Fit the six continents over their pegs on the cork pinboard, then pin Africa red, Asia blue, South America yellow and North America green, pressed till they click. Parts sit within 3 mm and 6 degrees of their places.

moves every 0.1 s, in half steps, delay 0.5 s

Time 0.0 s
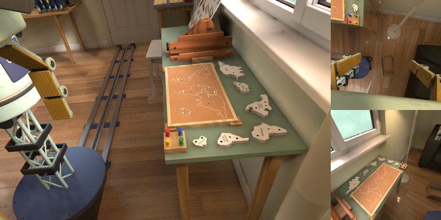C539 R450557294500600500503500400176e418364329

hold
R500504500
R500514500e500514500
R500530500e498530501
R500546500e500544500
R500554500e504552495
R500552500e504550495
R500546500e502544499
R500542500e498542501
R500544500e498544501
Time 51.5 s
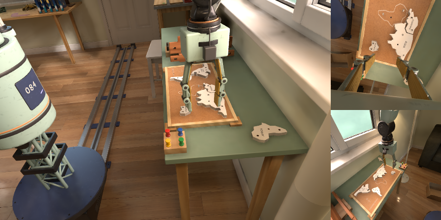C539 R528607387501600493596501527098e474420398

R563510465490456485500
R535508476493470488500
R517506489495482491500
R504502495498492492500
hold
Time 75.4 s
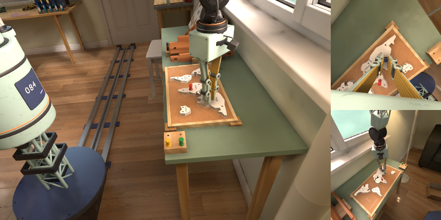C539 R530613406500600500424500435013e477423408

hold
hold
R500494500
R500486500
R498474496
R492462490
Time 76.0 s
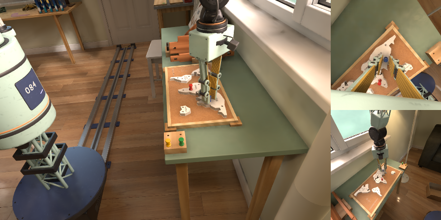C539 R530613406500600500424500435028e476423408

R481460474501496502500
R461472450501492502500
R447488429500490500500
R433496416500490500500
R430498410501488502500
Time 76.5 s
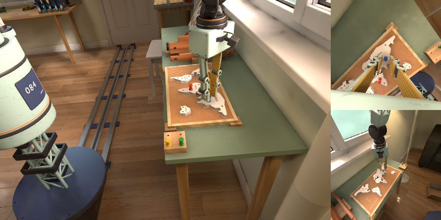C539 R529608406501600500424500435028e474419408

R429500409499488503500
R428500410499488503500
R429502411499488503500
R430502410497488504500
R435504415496488502500
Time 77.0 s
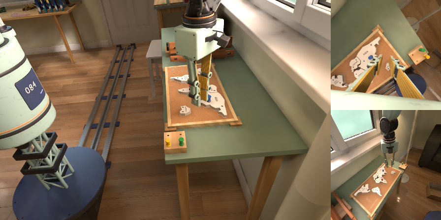C539 R516604388501600501430501429028e467411394

R443504429496490502500
R459504445497490504500
R473504467497492504500
R486504483
R494502494498498501500
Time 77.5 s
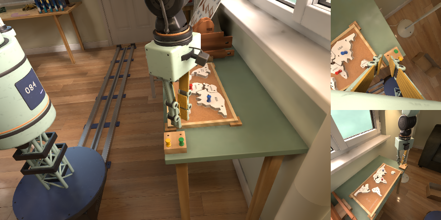C539 R498604364501600501438501421028e460408375

hold
hold
hold
hold
R499510498
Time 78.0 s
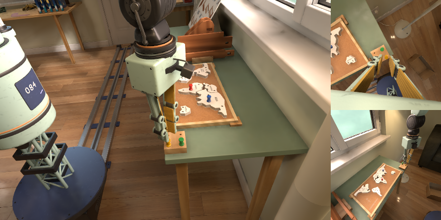C539 R491605356501600500443501418028e458408368

R499520498
R499528498
R500530500
R500528500
R500524500
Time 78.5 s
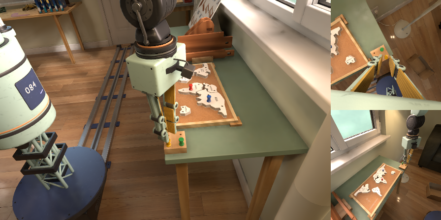C539 R491606356500600500443500418028e458409368

R500512500
R500506500
hold
R498502501500500500472
hold
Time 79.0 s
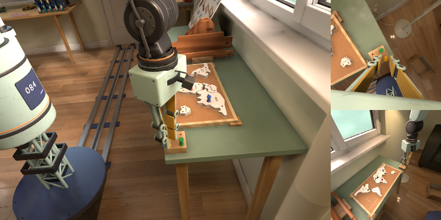C539 R491613355500600500443500418028e462414366

hold
hold
hold
hold
hold
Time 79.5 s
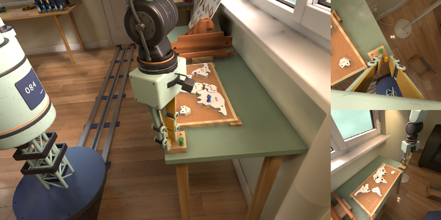C539 R491614355500600500443500418017e463415366

hold
R500490500
R500478500
R502458504
R504446511
R508446539
R513460570
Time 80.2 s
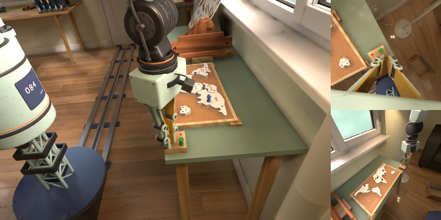C539 R491613355500600500443500418013e462415366

R517478602
R522492623
R524500631
R525502632
R525500632
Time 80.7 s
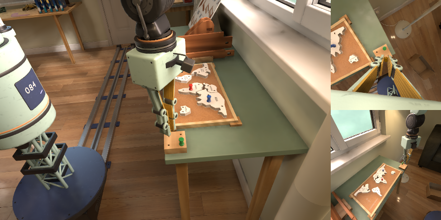C539 R493602363501600500443500418013e457405374

R525500632
R525502632
R523502633
R523504633
R525508632
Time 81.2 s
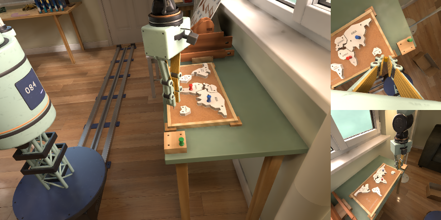C539 R498601396500600498443499418013e462404401

R523514626
R520518616504500500500
R517518593
R513518570
R508512539
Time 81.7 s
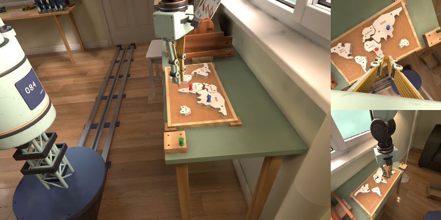C539 R504601430500600498443498418013e464406427

R505508518
hold
hold
R500500500
hold
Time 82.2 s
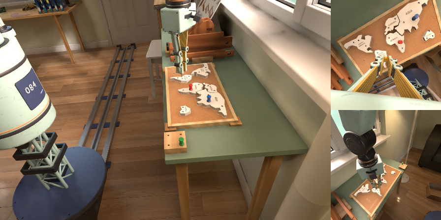C539 R507605452500600498443498418013e465411443

hold
R500506500
R498512501
R498518501
R500518500
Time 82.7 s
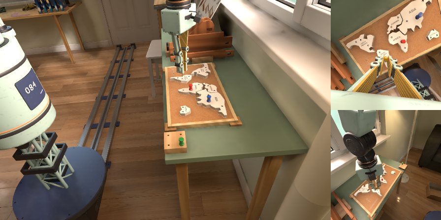C539 R508606452500600500443500418013e465411443

R502516499
R500516500
R500518500
R500520500
R500516500
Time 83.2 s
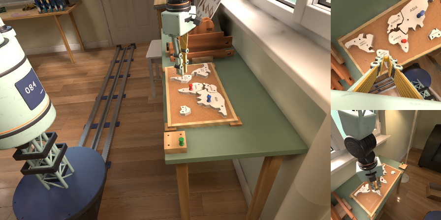C539 R507609453500600500443500418013e467414443

R500518500
R500518500
R500512500
hold
hold
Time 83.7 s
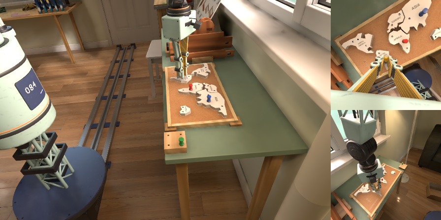C539 R507612452500600500443500418013e469416443

R500504500
R500498500
hold
hold
R500498500500500500514
hold
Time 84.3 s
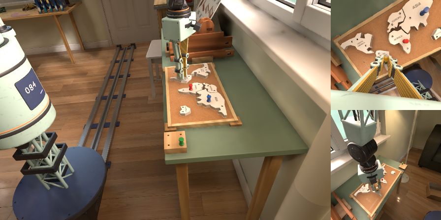C539 R508613452500600500443500418013e469417444

hold
hold
hold
hold
R500496500
R500486500
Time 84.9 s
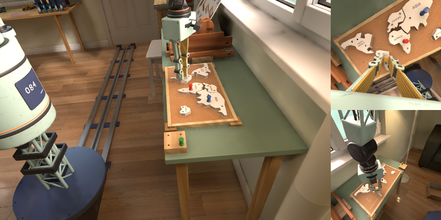C539 R508613452500600500443500418028e469417444

R500474496
R500462487
R499462464
R495472432
R492488402
R490496382
R491498375
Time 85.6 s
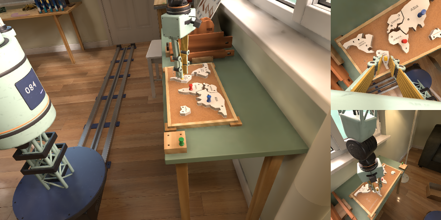C539 R507608451500600500443500418028e467413442

R489500372
R490502373
R489500372
R490500373
R490500373
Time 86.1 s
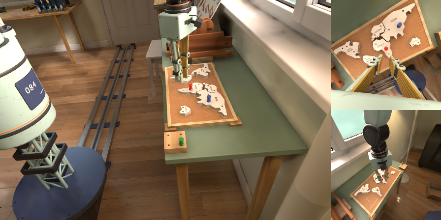C539 R506604426500600501443501418028e466408423

R492500372
R491502371
R491502375
R490504382
R491506400
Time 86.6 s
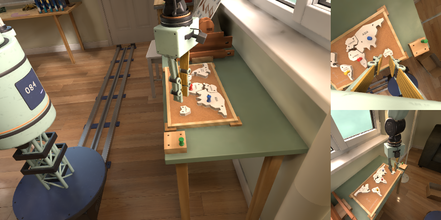C539 R504604394500600502443502418028e465408397

R493506420
R496504447
R499502473
R500502491
hold
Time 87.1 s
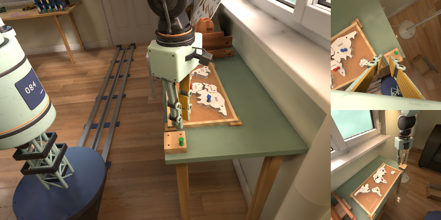C539 R502605363500600502443502418028e461410374

hold
hold
R501510502
R501520502
R500530500
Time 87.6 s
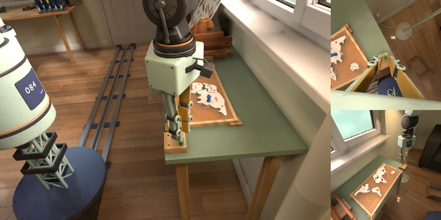C539 R501605355500600501443500418028e461411369

R500530500
R500526500
R500522500
R500514500
R500508500
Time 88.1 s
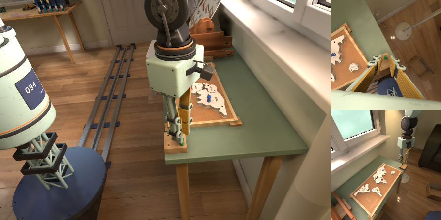C539 R501609356500600500443500418028e463414369

hold
R500500500500500500472
hold
hold
hold
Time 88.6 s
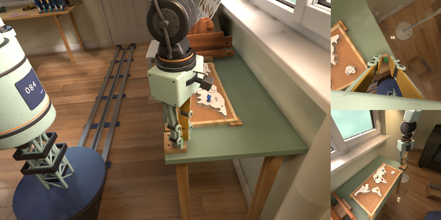C539 R501614356500600500443500418028e465418368

hold
hold
hold
hold
R500490500
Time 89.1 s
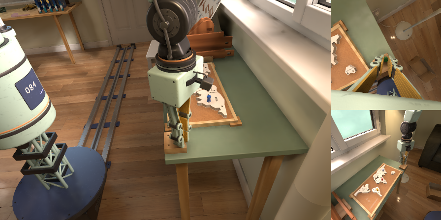C539 R501614356500600500443500418014e465418368

R500478500
R502458504
R504448511
R510448535
R520460562
R530478593
R535492611
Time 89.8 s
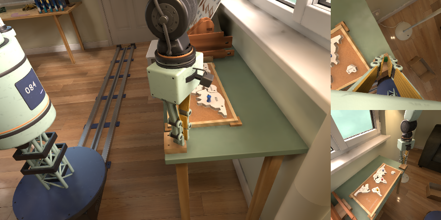C539 R501609356500600500443500418013e463414369

R539500618
R540502619
R540500619
R538502620
R538502619
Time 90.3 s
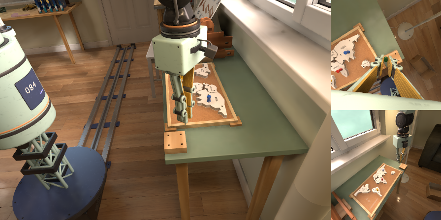C539 R507600374500600499443499418013e462407385

R540500619
R540500619
R540500619
R538502619
R538502620
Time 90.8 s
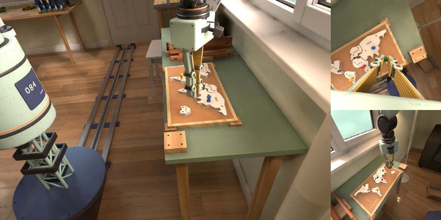C539 R517601405499600498443498418013e467409408

R540504619
R540508619
R539514613
R534520604
R527520583
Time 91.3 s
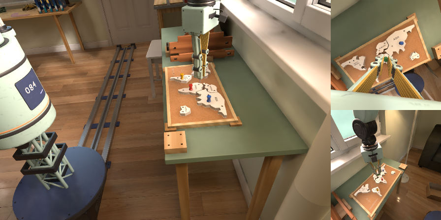C539 R526601435499600498443498418013e469414430

R521516559
R512510534
R506506515
hold
hold
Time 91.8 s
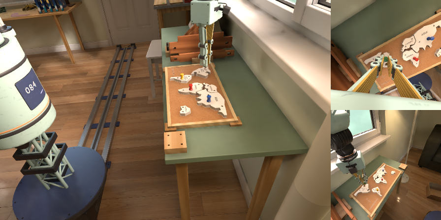C539 R535604463499600498443498418013e472422448

R502500499
hold
hold
hold
R500506500
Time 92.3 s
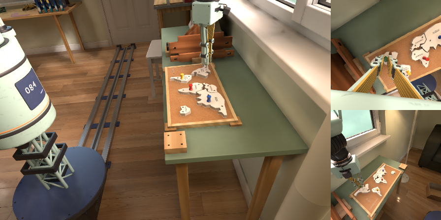C539 R537606468500600500443500418013e472424450

R500514500
R500518500
R500518500
R500516500
R500518500
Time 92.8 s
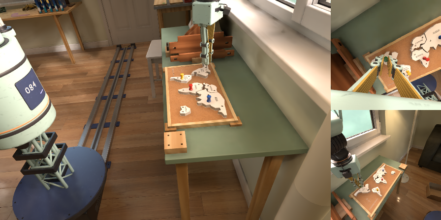C539 R537606468500600500443500418013e472424450

R500520500
R500520500
R500516500
R500520500
R500520500
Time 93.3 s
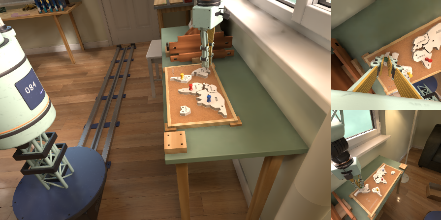C539 R537610468500600500443500418013e474427451

hold
R500512500
hold
hold
R500506500
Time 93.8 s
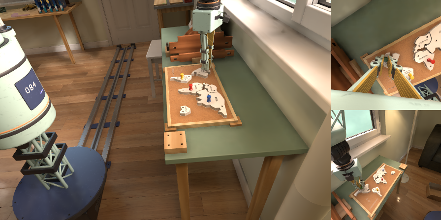C539 R537613468500600500443500418013e475429451

R500500500
R500498500
hold
hold
R500498500500500500514
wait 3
R500496500
